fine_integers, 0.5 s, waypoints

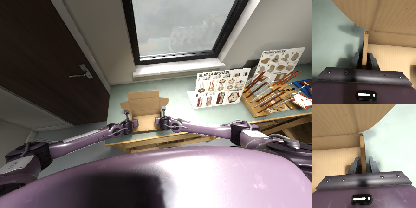R 451 -98 26, 54 -1 -84, -1 -100 0, 30. L 458 129 26, 54 -1 -84, -1 -100 0, 30. Base. Head -8 58. Camera 122 -9 788, 52 -7 -85, -14 -99 0
45128,-9819,2585,30117,-161,8794,3010,45847,12898,2589,30145,-227,8754,2983,0,0,0,-1396,10133

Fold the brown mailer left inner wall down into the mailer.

41968,-10116,8059,30089,-239,8574,3010,43313,13210,8831,30244,-181,8985,2958,0,-2,0,-1406,10127
